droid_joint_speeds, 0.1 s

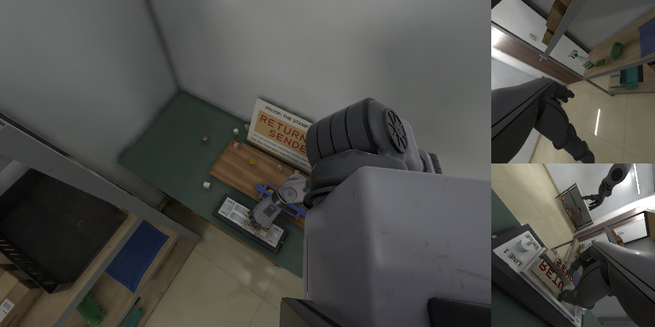R joints -53 13 117 67 -30 -110, 147 -221 878, 45 -6 -89, 40 91 14, 15, tips 15 25 124, 22 68 126, 5 43 71, -11 40 64, -27 37 57. L joints -34 5 123 146 57 -149, 276 280 932, -1 34 -94, -92 -37 -12, 96, tips 15 12 123, 26 -105 124, 5 -106 125, -16 -106 122, -40 -102 103. Torso joints 661. Base. Head -83 66. Camera 167 -59 1751, 5 -41 -91, -99 -12 0

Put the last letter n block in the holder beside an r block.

[-0.02, 0.73, -0.06, 0.40, -0.75, -0.30, 0.83, 0.000, 0.000, 0.000, 0.000, 0.000, 0.000, 0.000, 0.000, 0.000, 0.000, 0.000, 0.000, 0.000, 0.000, 0.000, 0.00, 0.00, 0.00, 0.00, 0.00, 0.00, 0.00, 0.000, 0.000, 0.000, 0.000, 0.000, 0.000, 0.000, 0.000, 0.000, 0.000, 0.000, 0.000, 0.000, 0.000, 0.000, 0.000, 0.000, 0.000, 0.00, 0.00, 0.00]
